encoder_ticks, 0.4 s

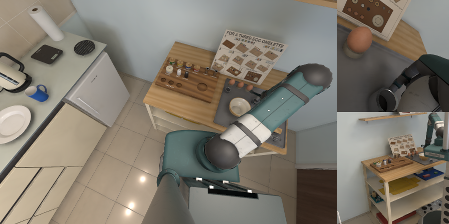R joints 46 63 91 -11 0, 502 -433 891, 0 0 -100, 70 -72 0, 23, tips 15 19 124, 16 71 125, 7 44 70. Torso joints 800. Base. Camera -2 178 1727, 39 4 -92, 10 -100 0
2569,2765,3089,1919,2049,23,15,19,124,16,71,125,7,44,70,800,0,0,2048

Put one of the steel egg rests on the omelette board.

2569,2762,3091,1920,2049,8,16,30,122,16,61,123,7,44,66,800,0,0,2048
